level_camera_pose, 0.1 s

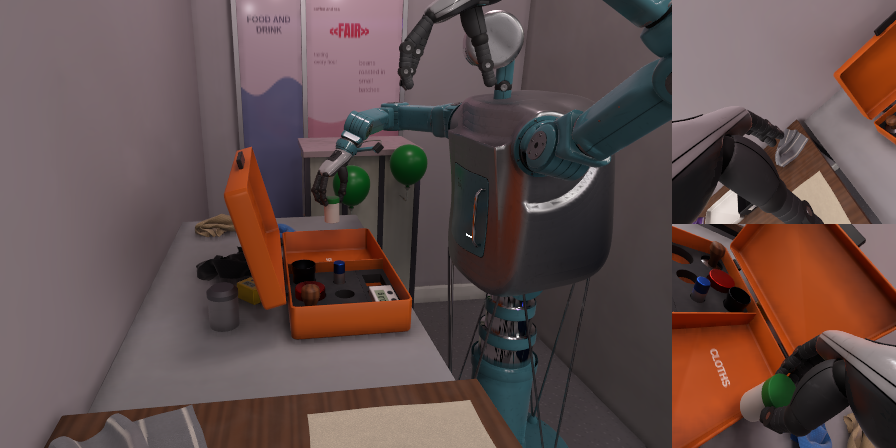R -11 372 1343, 0 100 1, -80 0 -60, 37, tips 15 21 124, 21 73 125, 4 74 125. L 152 25 701, 0 100 0, 99 0 15, 96, tips 15 12 123, 21 -106 124, 4 -106 125. Base. Camera 1340, 0 31 95, 100 0 0
R497593586500600501420500440037t500500500i500500500m500500500 L538506425500600500599500515096t500500500i500500500m500500500 B500500500

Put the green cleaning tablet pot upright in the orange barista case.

R496592573500600500422499438023t501515497i499491498m500496498
